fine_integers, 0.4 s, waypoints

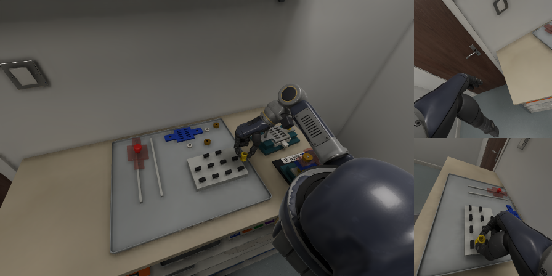R 384 -398 109, -18 17 -97, 68 73 0, 7, tips 15 31 124, 15 61 125, 6 45 63, -10 43 56, -22 42 51. L 368 451 347, 0 0 -100, -100 0 0, 96, tips 15 12 123, 21 -106 124, 4 -106 125, -13 -107 122, -28 -104 102. Base. Head -34 44. Camera 100 -46 605, 59 -41 -70, -57 -83 0
38405,-39771,10882,-10706,-27052,-1308,655,1498,3150,12401,1545,6091,12521,643,4518,6303,-1009,4282,5558,-2182,4181,5076,36765,45068,34655,22192,-22202,-14,9600,1506,1205,12307,2108,-10569,12422,400,-10622,12529,-1251,-10689,12155,-2811,-10438,10221,0,0,0,-6005,7678

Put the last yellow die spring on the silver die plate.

40636,-46861,14099,-14424,-25433,-1760,0,1593,4211,12110,1682,5076,12214,638,4526,6303,-1015,4347,5522,-2140,4179,5073,36769,45077,34638,22198,-22206,-8,9600,1506,1205,12307,2108,-10569,12422,400,-10622,12529,-1251,-10689,12155,-2811,-10438,10221,-7,-8,0,-6003,7677
